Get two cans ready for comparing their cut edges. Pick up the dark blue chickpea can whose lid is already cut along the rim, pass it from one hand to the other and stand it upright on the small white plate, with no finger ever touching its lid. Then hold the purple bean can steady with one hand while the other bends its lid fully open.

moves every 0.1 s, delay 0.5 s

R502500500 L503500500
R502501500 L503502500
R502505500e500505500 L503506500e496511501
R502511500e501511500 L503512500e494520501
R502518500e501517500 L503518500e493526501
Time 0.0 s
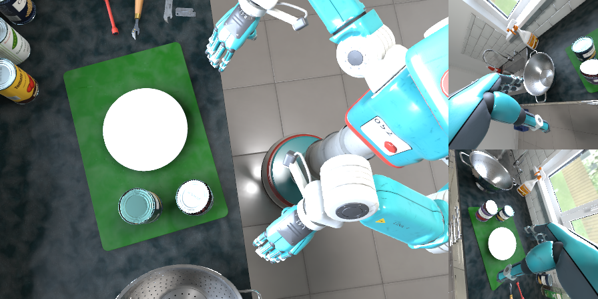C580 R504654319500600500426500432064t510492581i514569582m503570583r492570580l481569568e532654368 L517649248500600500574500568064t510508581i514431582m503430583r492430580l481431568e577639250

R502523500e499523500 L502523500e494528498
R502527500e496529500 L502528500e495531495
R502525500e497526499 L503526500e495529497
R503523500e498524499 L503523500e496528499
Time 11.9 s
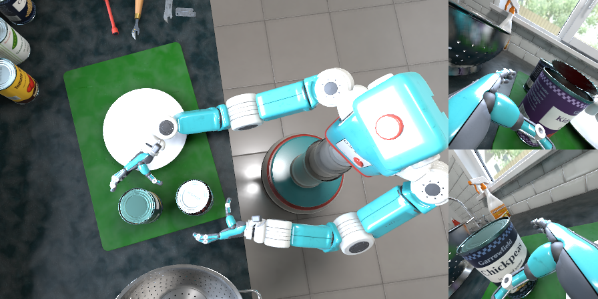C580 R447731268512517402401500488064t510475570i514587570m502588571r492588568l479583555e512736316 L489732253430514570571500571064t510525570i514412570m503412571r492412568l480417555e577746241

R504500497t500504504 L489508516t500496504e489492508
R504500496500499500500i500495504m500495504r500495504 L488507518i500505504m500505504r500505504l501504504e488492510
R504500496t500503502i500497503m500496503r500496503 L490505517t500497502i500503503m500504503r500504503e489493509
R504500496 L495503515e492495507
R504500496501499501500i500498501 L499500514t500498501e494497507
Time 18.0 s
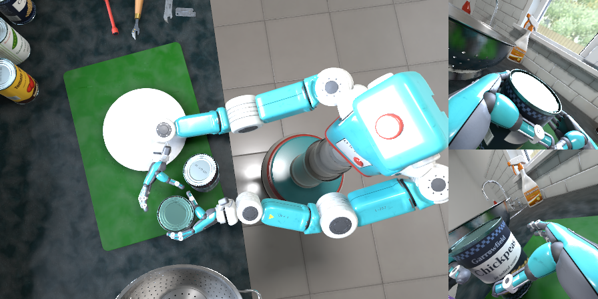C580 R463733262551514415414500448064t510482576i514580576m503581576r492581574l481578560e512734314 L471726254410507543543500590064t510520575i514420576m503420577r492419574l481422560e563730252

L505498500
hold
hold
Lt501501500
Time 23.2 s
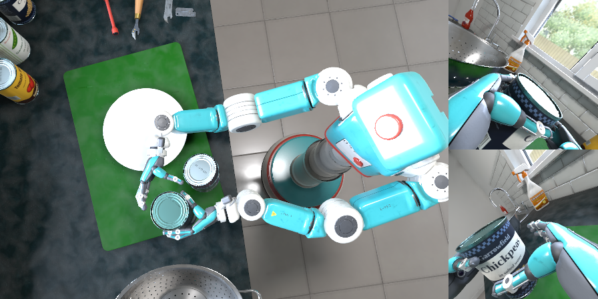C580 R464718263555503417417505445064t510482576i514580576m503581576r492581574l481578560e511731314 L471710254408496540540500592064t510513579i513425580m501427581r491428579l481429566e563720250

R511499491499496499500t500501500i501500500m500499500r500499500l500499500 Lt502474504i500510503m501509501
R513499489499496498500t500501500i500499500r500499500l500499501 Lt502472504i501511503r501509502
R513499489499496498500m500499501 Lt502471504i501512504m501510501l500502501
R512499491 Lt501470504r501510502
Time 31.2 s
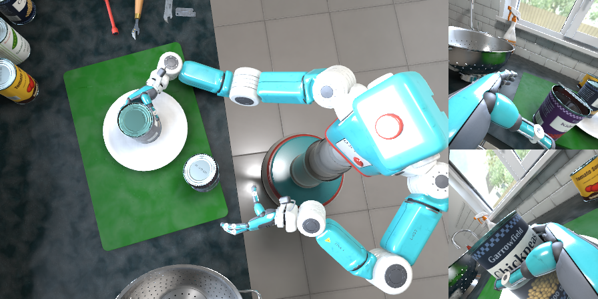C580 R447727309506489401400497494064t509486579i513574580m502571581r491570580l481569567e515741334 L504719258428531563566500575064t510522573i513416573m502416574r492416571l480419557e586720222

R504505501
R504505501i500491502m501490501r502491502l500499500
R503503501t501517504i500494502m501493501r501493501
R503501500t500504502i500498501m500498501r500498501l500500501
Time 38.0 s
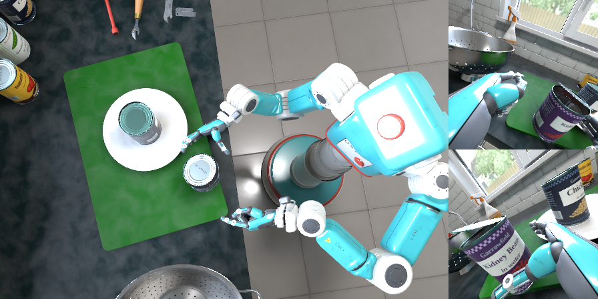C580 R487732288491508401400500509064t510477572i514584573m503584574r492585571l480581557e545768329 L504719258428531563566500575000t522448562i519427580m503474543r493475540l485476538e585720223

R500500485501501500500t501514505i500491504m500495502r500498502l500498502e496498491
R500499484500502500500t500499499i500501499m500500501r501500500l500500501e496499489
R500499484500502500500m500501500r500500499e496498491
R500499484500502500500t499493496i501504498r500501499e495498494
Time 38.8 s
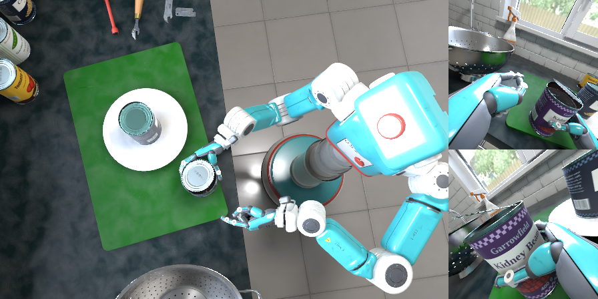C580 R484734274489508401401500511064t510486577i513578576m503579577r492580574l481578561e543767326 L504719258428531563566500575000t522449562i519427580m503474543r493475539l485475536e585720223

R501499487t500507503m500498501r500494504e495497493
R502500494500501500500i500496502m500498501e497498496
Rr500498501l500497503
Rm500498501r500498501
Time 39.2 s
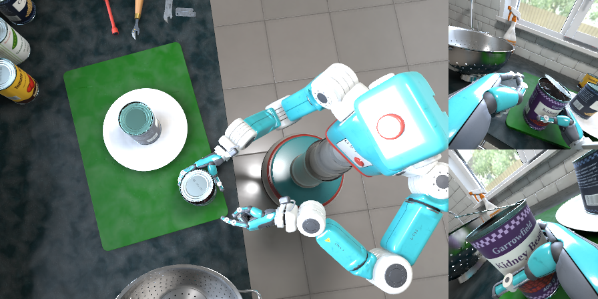C580 R484734268485508401401499515064t510481575i514581575m503581576r492581574l481577561e541767323 L504719258428531563566500575000t522449562i519427580m503474543r493475539l485475536e585720223

hold
Rt499501501m500499501r500498501l499498502
R501499500t499500500i500500501
Rt500501501i500499501r500498501
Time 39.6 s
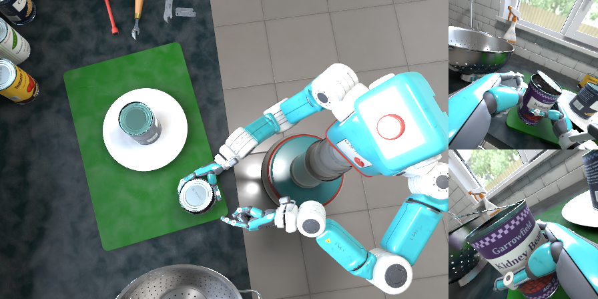C580 R483734263484509402401500516064t510485577i514578576m503578577r492577577l482576562e540766321 L504719258428531563566500575000t522449562i519427580m503474543r493475539l485475536e585720223

Rt501505502i499498501m500499500r500498501l500498501
Rt501506503i499495502m500497502l500497502
Rt501507503r500498501
Rm500498501r500497501l500499500
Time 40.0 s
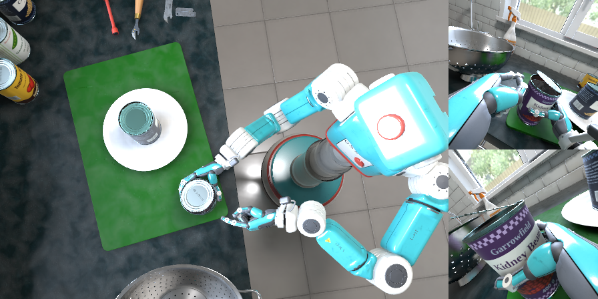C580 R483734263484509402401500516064t509486578i514577577m503577578r492576577l481574564e540766321 L504719258428530563566500575000t522449562i519427580m503474543r493475539l485475536e585720222

Rt502507502i500497501
Rl500501500
hold
Rt501507503i500496502m500498501l500500501
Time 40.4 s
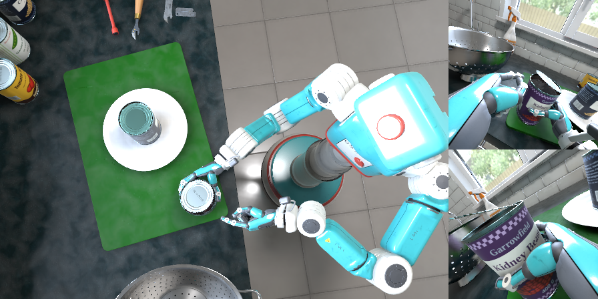C580 R483734263484508402401500516064t508487578i514576578m503576579r492575578l481572566e540766321 L504719258428530563566500575000t522449562i519427580m503474543r493475539l485475536e585720223

Rt501508503i500495502m500497501r500496501l500498501
Rt501511503i500493503m500495501l500497502
Rt501515503i500493503m500495501r500497501l500497502
Rt501517504i500493503
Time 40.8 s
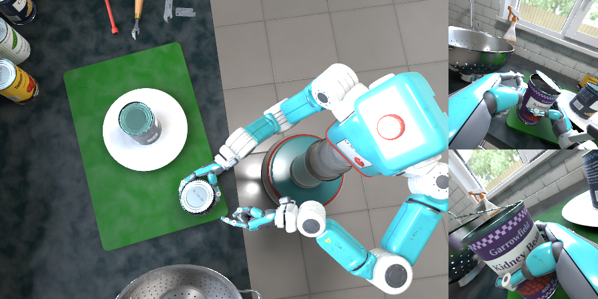C580 R483734263484508402401500516064t509488579i514576578m503576579r492575578l481572565e540766321 L504719258428530563566500575000t522449562i519427580m503474543r493475539l485475536e585720223

Rt501518504i499491503m500495502l500497502
Rt501519504i499490503
Rt501521503i499489503m500494501r500497501
Rt501523503i500488503m500493501
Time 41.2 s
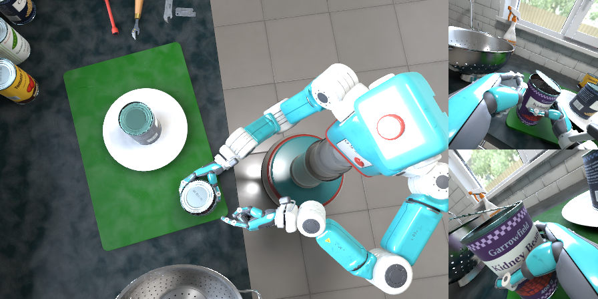C580 R483734263484508402401499516064t509487579i514574579m503574580r492574578l481571566e540766321 L504719258428530563566500575000t522449562i519427580m503474543r493475539l485475536e585720222

Rt501525503
Rt501526503i500486504m500492502r500496501
Rt501527503
Rt501529502i499485504m500491501
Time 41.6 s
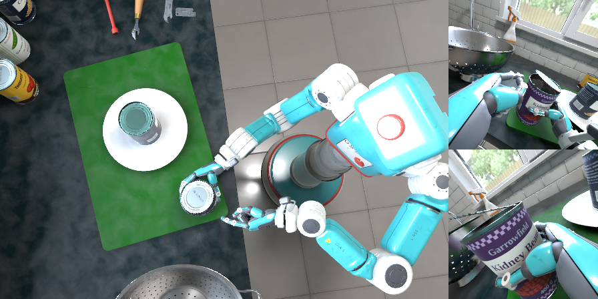C580 R483734263484508402401499516064t509488579i514574579m503574581r492574578l481570567e540766321 L504719258428530563566500575000t522449562i519427580m503474543r493475539l485475536e585720222

Rt501531502i499483505m500490502
Rt501533501i499482504m500489501
Rt500534501i500481505m500488502
hold
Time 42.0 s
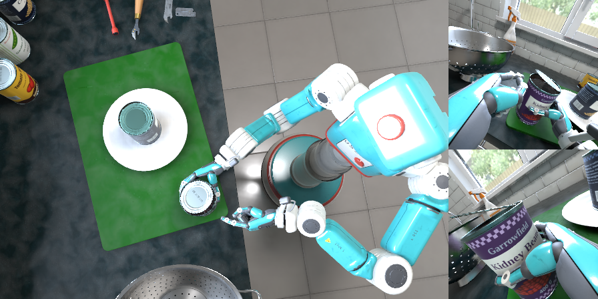C580 R483734263484509402401499516064t510489579i514574579m503574580r492574578l481570567e540766321 L504719258428530563566500575000t522449562i519427580m503474543r493475539l485475536e585720223

hold
Rt501535500i500480504
hold
hold
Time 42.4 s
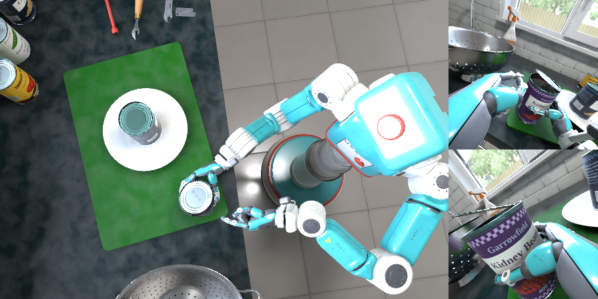C580 R483734263484508402401499516064t511490580i514575579m503574580r492574578l481570567e540766321 L504719258428530563566500575000t522449562i519427580m503474543r493475539l485475536e585720223

hold
hold
hold
hold
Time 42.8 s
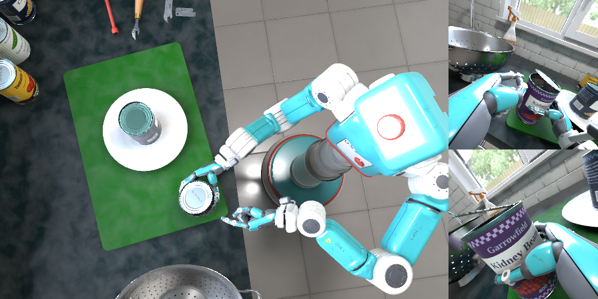C580 R483734263484508402401499516064t511490580i514575579m503574581r492574578l481570567e540766321 L504719258428530563566500575000t522449562i519427580m503474543r493475539l485475536e585720223

hold
hold
hold
L494502503499503499500
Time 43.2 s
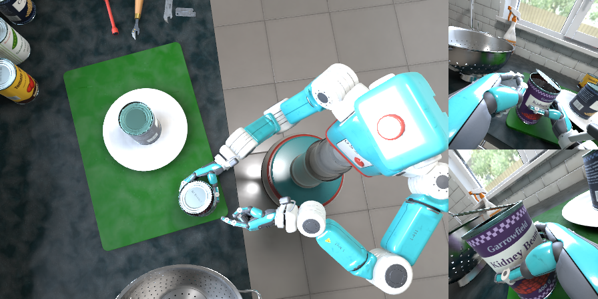C580 R483734263484509402401499516064t511490580i514575579m503575581r492574578l481570567e540766321 L504719258428530563566500575000t522449562i519427580m503474543r493475539l485475536e585720223

L487503506498505498500
L486503508498504498500
L489501509498502499500
L491501510
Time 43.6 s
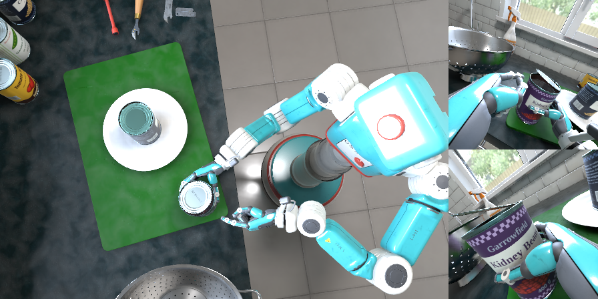C580 R483734263484509402401499516064t511490580i514575579m503575581r492574578l481570567e540766321 L504719258428530563566500575000t522449562i519427580m503474543r493475539l485475536e585720223

L492499510
L494493509499501499500
L495487507498501498500e493483506
L495485507498501498500
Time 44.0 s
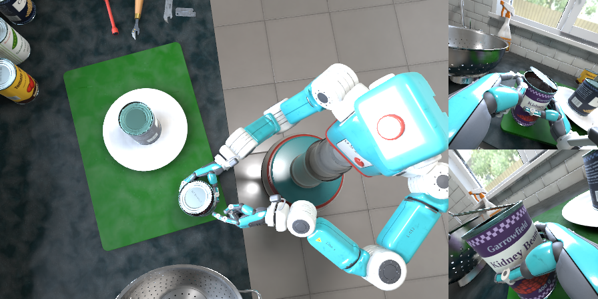C580 R483734263484509402401499516064t512490580i514575579m503575581r492574578l481570567e540766321 L499721260432534566570500572000t522449562i519427580m503474543r493475539l485475536e582719225

L495485508498501498500
L495486509498502498500
L495487508498502498500
L494488508498501498500
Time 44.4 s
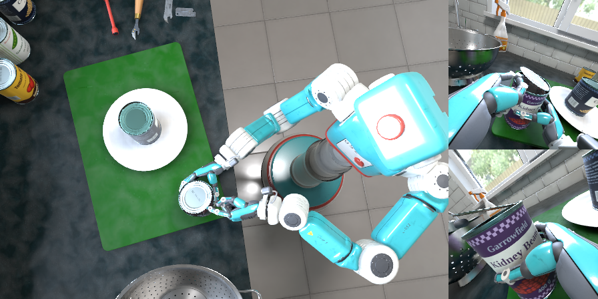C580 R483734263484509402401499516064t512490580i514575579m503575581r492574578l481570567e540766321 L496719264434536566571500571000t522449562i519427580m503474543r493475539l485475536e578718228

L493489509498501498500
L493491510498501498500
L493492510498501498500
L492494511497501498500e493489515
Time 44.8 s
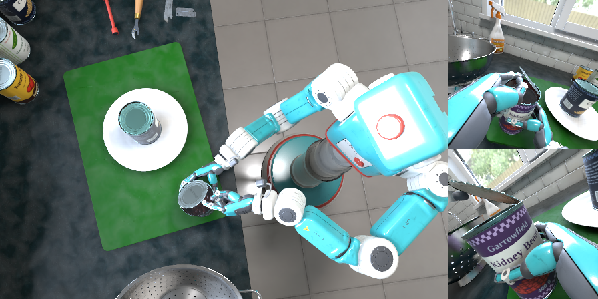C580 R483734263484508402401499516064t512490580i514575579m503575581r492574578l481570567e540766321 L493713267436540566572500569000t522449562i519427580m503474543r493475539l485475536e575711231

L492495511497502498500e492487517
L492497511498502498500e492491517
L492499511498501498500
L492500511498501499500
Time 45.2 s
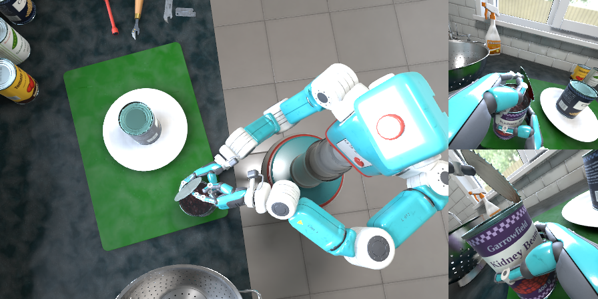C580 R483734263484508402401499516064t512490580i514575579m503575581r492574578l481570567e540766321 L489709271439544566573500568000t522449562i519427580m503474543r493475539l485475536e571707236

Rt499535500m500487502 L492502511498501498500
L493504511497501498500
L494505510497501498500
L497504506
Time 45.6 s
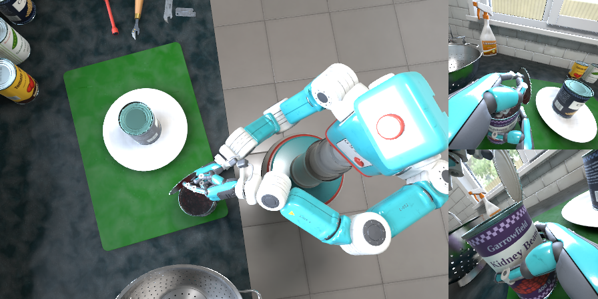C580 R483734263484508402401499516064t512490580i514575579m503575581r492574578l481570567e540766321 L485708276442548566575500567000t522449562i519427580m503474543r493475539l485475536e568702243

hold
hold
hold
hold
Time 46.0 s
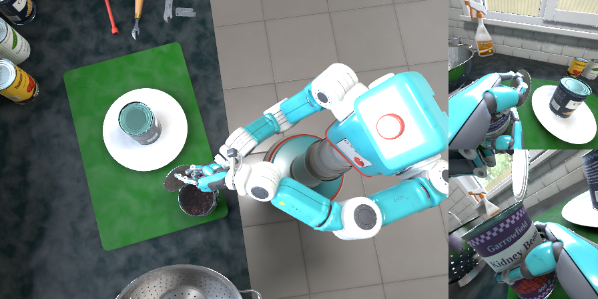C580 R483734263484508402401499516064t512490580i514575579m503575581r492574578l481570567e540766321 L481709280444552564576500565000t522449562i519427580m503474543r493475539l485475536e564702250

L510494494
L519488488
L529486484
L535487482
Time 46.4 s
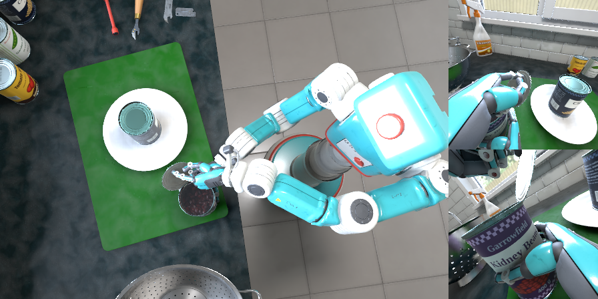C580 R483734263484509402401499516064t512490580i514575579m503575581r492574578l481570567e540766321 L480710281445553564576500565000t522449562i519427580m503474543r493475539l485475536e563703253

L539488480e527490466
Rt498526502i500485505m500490502r500497501l500498501 L538489481e529491470
Rt499509502i500495502m500497501r500499500l500499500 L525493489
Rt500499499i500501499m500501499r500501499l500501499 L511497497
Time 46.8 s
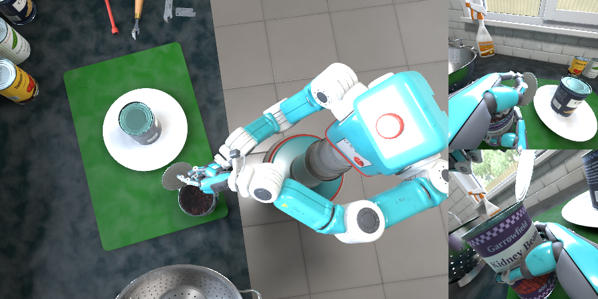C580 R483734263484508402401499516064t512490580i514575579m503575581r492574578l481570567e540766321 L484707278445553564576500565000t522449562i519427580m503474543r493475539l485475536e565701248

Rt500497498i500503498m500503498r500503498l500503498
Rt499496498i500505497m500505497r500505497l500505496
Rt502490493i500510493m500510493r500509494l499510490
Rt499490492i500506495m500507494l499508492
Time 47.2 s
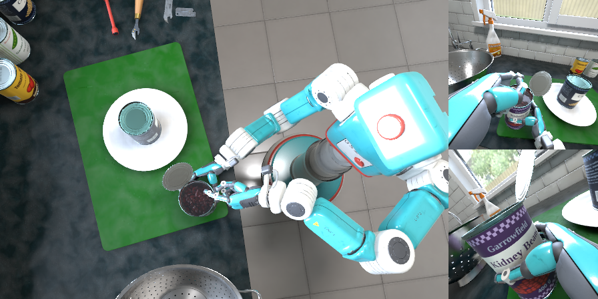C580 R483734263484509402401499516064t511490580i514576579m503575581r492574578l481570567e540766321 L499703270444553564576500565000t522449562i519427580m503474543r493475539l485475536e576697234

Rt498494494i500503497m500504496l499505495
Rt499499498l499502497
Rl499502497
R502499502
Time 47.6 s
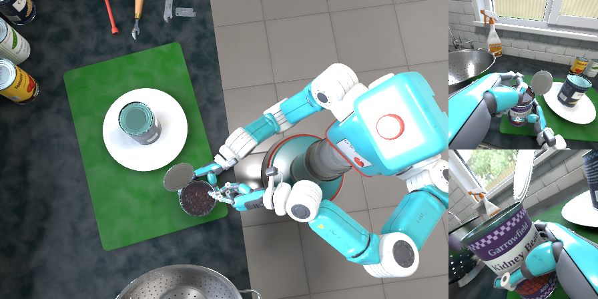C580 R483734263484508402401500516064t510486578i514580576m503579578r492578576l482573564e540766321 L499702269445553564576500565000t522449562i519427580m503474543r493475539l485475536e578696233

R503498512
R505497524
R506495532
R506492536
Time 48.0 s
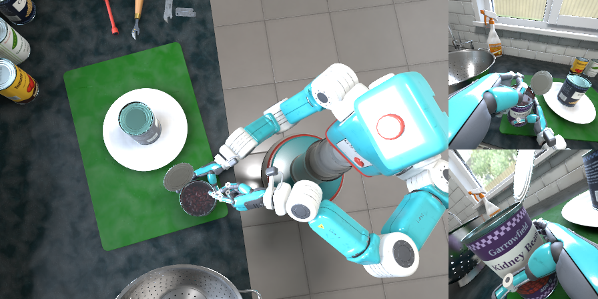C580 R483734263484508402401500516064t510477572i514584572m503585573r492584571l481579559e540766321 L499702269445553564576500565000t522449562i519427580m503474543r493475539l485475536e578696233

R505490538
R505490536
R505493522
R503497508
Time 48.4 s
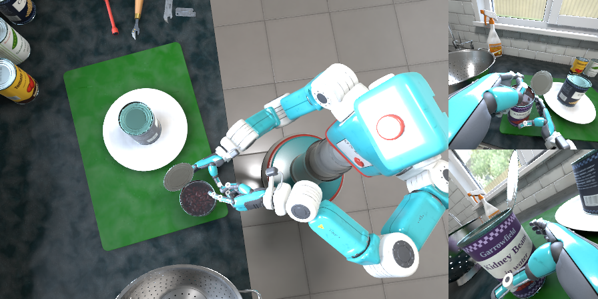C580 R484734270484508402401500516064t510478572i514584572m503585573r492585571l481580558e540767325 L499702269445553564576500565000t522449562i519427580m503474543r493475539l485475536e578696233

hold
hold
hold
hold
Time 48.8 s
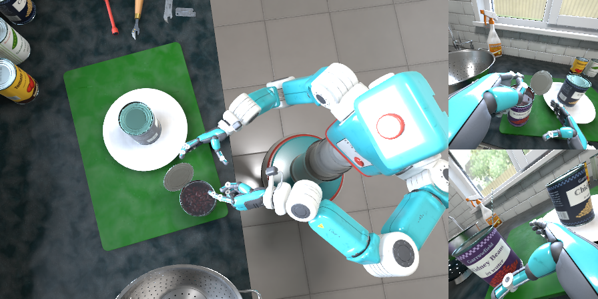C580 R486730285484509402401500516064t510478572i514584572m503585573r492585571l480580558e541765337 L499702270445553564576500565000t522449562i519427580m503474543r493475539l485475536e578696233

hold
hold
hold
hold
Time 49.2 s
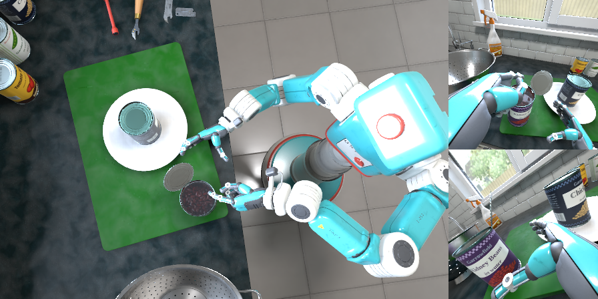C580 R486730285484509402401500516064t510478572i514584572m503585573r492585571l480580558e541765339 L499702269445553564576500565000t522449562i519427580m503474543r493475539l485475536e578697233

hold
hold
hold
hold
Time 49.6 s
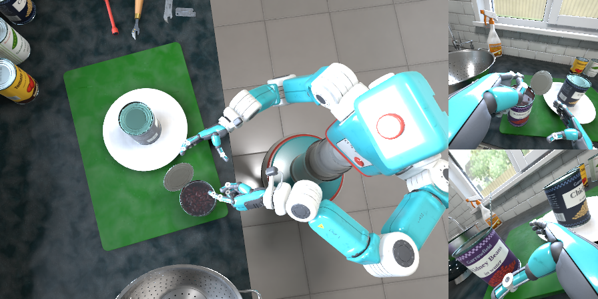C580 R486730286484508402401500516064t510478572i514584572m503585573r492585571l480580558e541765339 L499702270445553564576500565000t522449562i519427580m503474543r493475539l485475536e578697233

hold
hold
hold
hold
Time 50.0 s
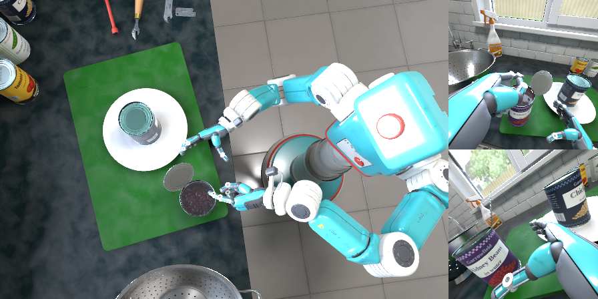C580 R486730285484508402401500516064t510478572i514584572m503585573r492585571l480580558e541765339 L499702270445553564576500565000t522449562i519427580m503474543r493475539l485475536e578697233

hold
hold
hold
hold
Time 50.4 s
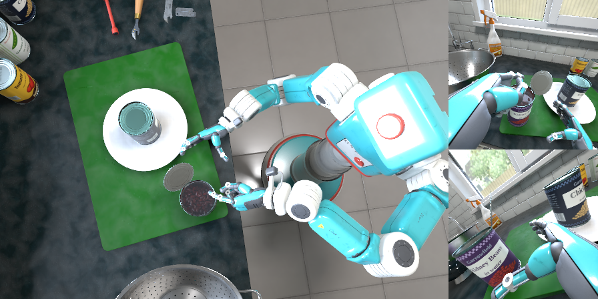C580 R486730285484508402401500516064t510478572i514584572m503585573r492585571l480580558e541765339 L499702270445553564576500565000t522449562i519427580m503474543r493475539l485475536e578697233

done
